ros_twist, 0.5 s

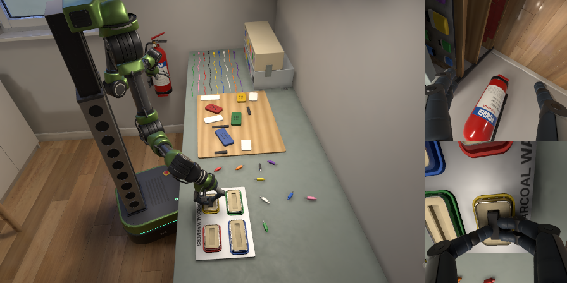R 221 -683 884, 8 -3 -100, -93 35 -9, 7, tips 0 -13 129, 12 11 131, -12 10 131. L 281 427 865, 33 34 -88, -94 6 -33, 126, tips 0 75 145, 12 -74 147, -12 -74 147. Base. Camera 21 -1331 1813, 25 70 -67, 92 -38 -6

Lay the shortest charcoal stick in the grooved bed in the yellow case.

right_twist: {linear: {x: 0.000, y: 0.000, z: 0.000}, angular: {x: 0.00, y: 0.00, z: 0.00}}
right_gripper: {position: 0.017}
right_thumb: {thumb_x: 0.000, thumb_y: -0.008, thumb_z: 0.001}
right_index: {index_x: 0.000, index_y: 0.012, index_z: 0.000}
right_middle: {middle_x: 0.000, middle_y: 0.012, middle_z: 0.000}
left_twist: {linear: {x: 0.000, y: 0.000, z: 0.000}, angular: {x: 0.00, y: 0.00, z: 0.00}}
left_gripper: {position: 0.126}
left_thumb: {thumb_x: 0.000, thumb_y: 0.000, thumb_z: 0.000}
left_index: {index_x: 0.000, index_y: 0.000, index_z: 0.000}
left_middle: {middle_x: 0.000, middle_y: 0.000, middle_z: 0.000}
cmd_vel: {linear: {x: 0.000, y: 0.000}, angular: {z: 0.000}}
